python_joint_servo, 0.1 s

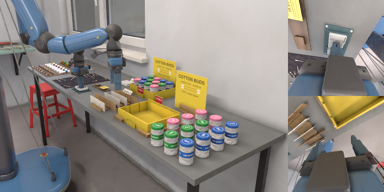R joints 26 16 89 0 -105 -26, 483 -416 162, 0 0 -100, 0 -100 0, 94. L joints -28 -6 91 0 -85 -42, 356 68 25, 0 0 -100, -94 -34 -1, 1. Torso joints 736. Base. Camera 275 -1599 511, 26 91 -32, 96 -28 -1
right.servo_j([0.461, 0.275, 1.559, 0.000, -1.834, -0.461])
right.gripper.move(0.094)
left.servo_j([-0.495, -0.103, 1.585, -0.006, -1.480, -0.729])
left.gripper.move(0.001)
torso.move(0.736)
base.move(0.000, 0.000, 0.000)

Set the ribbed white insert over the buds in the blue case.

left.servo_j([-0.495, -0.102, 1.583, -0.006, -1.479, -0.728])
left.gripper.move(0.012)
